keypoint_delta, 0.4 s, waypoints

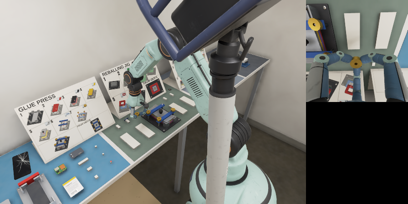R -102 743 877, 0 100 -1, -97 0 -22, 20, tips 0 -21 131, 15 8 131, -14 8 131. Base. Camera 839, -1 59 80, 100 1 0

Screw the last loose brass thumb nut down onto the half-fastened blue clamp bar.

R597500600480499510520499494t500505498i494496496m506497496
